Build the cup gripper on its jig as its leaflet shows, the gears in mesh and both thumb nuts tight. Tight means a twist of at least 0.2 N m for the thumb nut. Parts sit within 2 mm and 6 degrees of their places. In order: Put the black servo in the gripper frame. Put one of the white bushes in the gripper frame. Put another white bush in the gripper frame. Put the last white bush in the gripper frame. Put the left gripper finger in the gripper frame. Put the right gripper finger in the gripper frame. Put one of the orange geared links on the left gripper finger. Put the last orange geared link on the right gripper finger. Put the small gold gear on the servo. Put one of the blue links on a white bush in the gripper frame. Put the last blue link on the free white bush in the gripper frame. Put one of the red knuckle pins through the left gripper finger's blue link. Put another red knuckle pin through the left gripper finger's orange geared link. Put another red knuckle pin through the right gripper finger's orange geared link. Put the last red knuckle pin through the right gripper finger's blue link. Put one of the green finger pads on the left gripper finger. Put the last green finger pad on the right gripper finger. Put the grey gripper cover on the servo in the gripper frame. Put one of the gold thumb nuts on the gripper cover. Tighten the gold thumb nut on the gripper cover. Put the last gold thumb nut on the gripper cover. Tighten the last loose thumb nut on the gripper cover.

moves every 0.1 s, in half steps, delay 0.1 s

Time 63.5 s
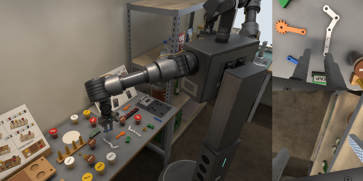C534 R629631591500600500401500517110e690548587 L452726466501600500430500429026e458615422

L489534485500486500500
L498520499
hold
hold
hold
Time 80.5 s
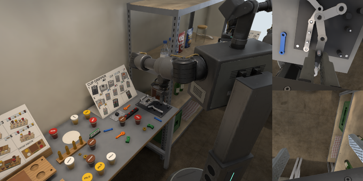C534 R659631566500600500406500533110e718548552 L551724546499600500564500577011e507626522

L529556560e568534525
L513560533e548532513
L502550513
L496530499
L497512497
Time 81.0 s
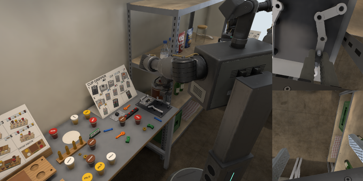C534 R660631567500600500406500533110e718548552 L557736557500600500564500577011e518632525

hold
hold
hold
L500500500
hold
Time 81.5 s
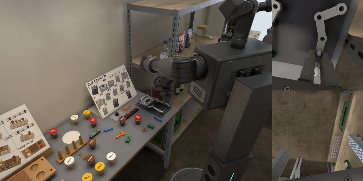C534 R660631567500600500406500533110e718548552 L556737557500600501564499577011e518633524

L500504500
L502508501
L502512501
L500512500
L498512499
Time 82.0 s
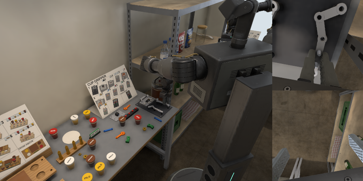C534 R660631567500600500406500533110e718548552 L557739557500600501564499577011e519634524

L498512499
L500510500
hold
hold
L500500500500500500514
L500500500500500500506
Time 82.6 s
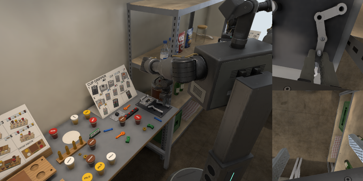C534 R659631567500600500406500533110e718548552 L556741557500600500564500577011e519635524

hold
hold
hold
hold
L500496500
L500476500
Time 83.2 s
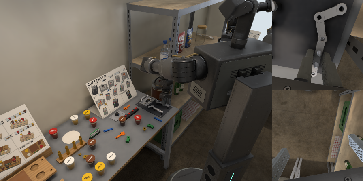C534 R659631567500600500406500533110e718548552 L556741557500600500564500577017e519635524

L500448500500500500509
L500412500
L501390498
L500372500
L498364499
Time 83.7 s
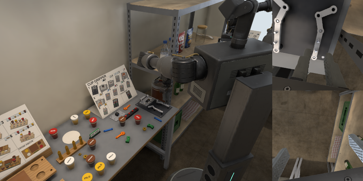C534 R659631567500600500406500533110e718548552 L556723557500600501564499577026e514626525

L500362500e484394510
Re500500500 L500362500e493374508
L500362500e502356504
L501360498e507358495
L501360498e508364485
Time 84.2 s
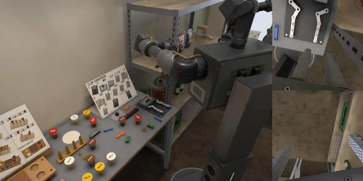C534 R659631567500600500406500533110e718548552 L556686557500600501564499577026e510592526

L494366498497496500500e500386476
L463380500497474500500e482400463
L426406499497446500500e461422450
L391442500500428500500e438454443
L371470501500422500500e427484441
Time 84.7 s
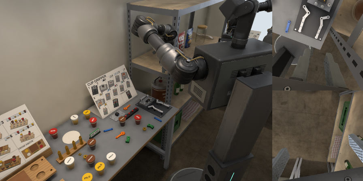C534 R660631567500600500406500533110e718548552 L545661557500600501539500592026e503570516

L364488500498422499500e427502444
L363496502498422499500e440498447
L363498502500422500500e447496448
L365500501500424503500e455504455
L364502500500424503500e458514460
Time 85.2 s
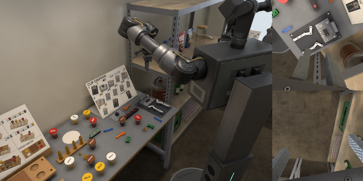C534 R659631567500600500406500533110e718548552 L515659557501600500480500598026e491570505

L361506500500422500500
L364518500500422500500
L374538501500424500500
L414574501500444503500
L456610501500466503500
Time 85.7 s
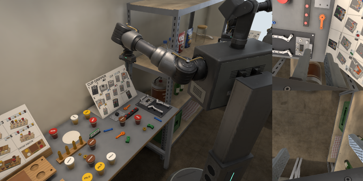C534 R659631566500600500406500533110e718548552 L483664557501600500425501567026e482576498

L490634502
L500636503
L504638501
L503640500
L503640500
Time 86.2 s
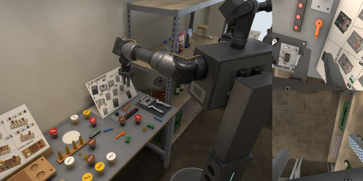C534 R660631567500600500406500533110e718548552 L480696557500600500419500559026e480596502

L502636501e526590522
L504624501e530582524
L506608502
L506584502
L504560501
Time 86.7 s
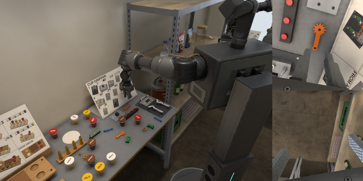C534 R659631567500600500406500533110e718548552 L479725557500600500419500559026e487617507

L503532500
L503512500
hold
hold
L502520501
L500542503
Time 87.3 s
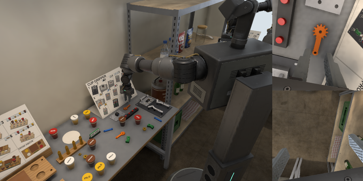C534 R659631567500600500406500533110e718548552 L480731557500600500420500559026e489623509

L503562503
L502562501
L502552501
L500538500
L500522500
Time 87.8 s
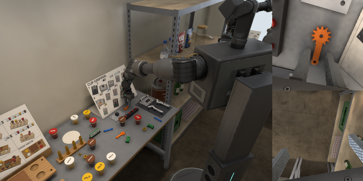C534 R659631567500600500406500533110e718548552 L480743558500600500420500559026e497635511

L498514499
L500506500
hold
hold
L500500500
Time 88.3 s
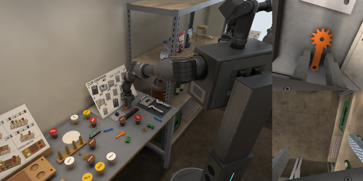C534 R659631567500600500406500533110e718548552 L480747558500600500420500559026e500638512

L500500500500500500474
hold
hold
hold
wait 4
L500476500
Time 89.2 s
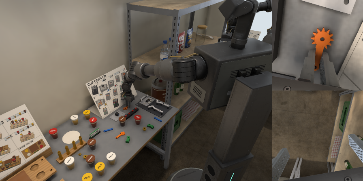C534 R659631567500600500406500533110e718548552 L480747558500600500420500559011e500638512

L500450500
L500414500501502498500
L505398497498512499500
L524404497500540500500
L551428500498572499500
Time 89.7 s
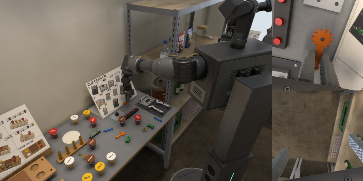C534 R659631567500600500406500533110e718548552 L481731558500600501423499564011e490626509

L574458498498590499500
L584474499498594499500
L588488497500592500500e511482515
L588494497500592500500
L591500497500592500500e521500519
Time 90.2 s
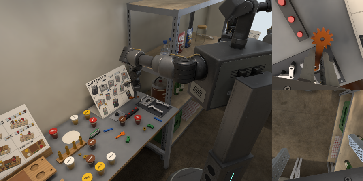C534 R660631567500600500406500533110e718548552 L499722557500600500486500599011e488613510

L591502497500594500500e529502528
L589508499500592500500
L588514497500592500500e539506532
L579528498500590500500e535532523
L568540499500586500500e535544518
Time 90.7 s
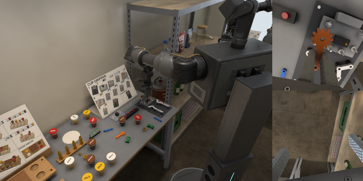C534 R660631567500600500406500533110e718548552 L522725557499600500566500575011e497615517

L542548497498562499500
L517544499500536500500
L503528500501514498500
L500512500
hold
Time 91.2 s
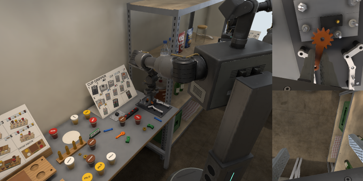C534 R659631567500600500406500533110e718548552 L528733557500600500586500551011e502622519

L501500498500500500500
L500498500
L501498498
L502500494
L504502493
L502506494
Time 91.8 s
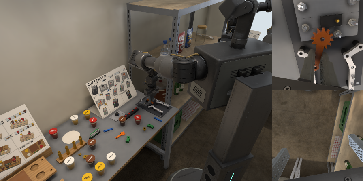C534 R659631567500600500406500533110e718548552 L528733556500600500586500551011e502622519

L501510498e498516493
L500512500e498522493
L498512499e498522493
L501512498500502500500
L501512498
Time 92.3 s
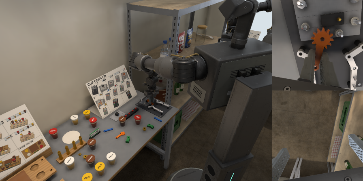C534 R659631567500600500406500533110e718548552 L528736556500600500586500551011e501626518

L501510498
L501510498
L501510498
L501510498
hold
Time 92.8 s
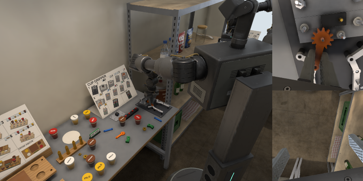C534 R659631567500600500406500533110e718548552 L528738556500600501586500550011e502628518

hold
hold
L501500498500500500514
L501500498500500500506
hold
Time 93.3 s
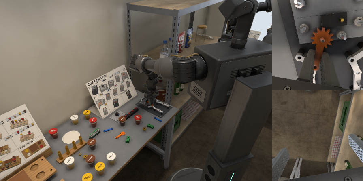C534 R659631567500600500406500533110e718548552 L529739555500600501586500550025e502628518

hold
hold
hold
L499488502
L499466502
L494442492500506500509
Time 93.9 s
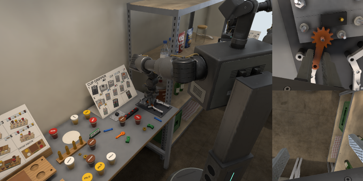C534 R659631567500600500406500533110e718548552 L528738556500600501586500550017e502628518

L483426477500516500500
L467428455500526500500
L451450435498534499500
L439474417497538500500
L433488412497540500500e427482428
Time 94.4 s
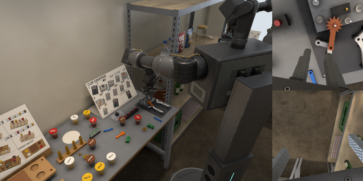C534 R660631567500600500406500533110e718548552 L521723546500600501594500534026e491616512

L433492409500540500500e428492418
L432498411500540500500
L436500412500540500500e439498412
L435500411498540499500e441500403
L435500411498540499500e447500400
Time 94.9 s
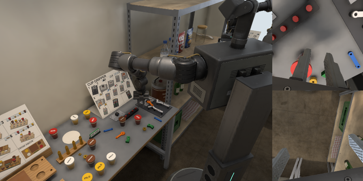C534 R660631567500600500406500533110e718548552 L504722522500600500600500497026e472613488

L433500412500540500500e452500394
L433502412500540500500e459502392
L433500412500538500500e465498389
L433500412500540500500e474492397
L436500412500540500500e479492394
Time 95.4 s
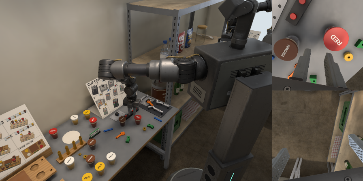C534 R659631567500600500406500533110e718548552 L489722503500600501595500468026e463613467

L435504413500540500500e486498392
L436508412500538500500
L437516418500538500500
L443528426500536500500
L457536443500530500500
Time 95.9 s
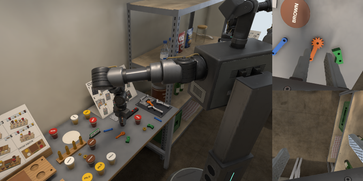C534 R659631566500600500406500533110e718548552 L472725480500600500577500436026e460612439

L477540469500520500500
L491532489499510502500e502518501
L500518500
hold
hold
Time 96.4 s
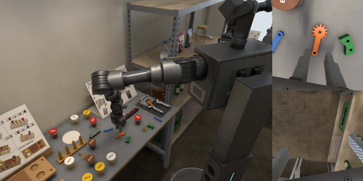C534 R659631567500600500406500533110e718548552 L469731476500600500571500429026e460615437

hold
hold
L500500500
L500510500
L497530500500502500500
L497550500
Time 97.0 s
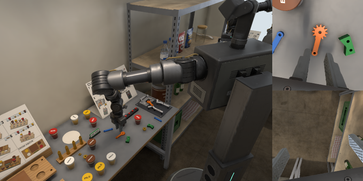C534 R659631567500600500406500533110e718548552 L469732476500600500571500429026e460615438

L496560502
L497556500
L498544499
L500528500
L501516498
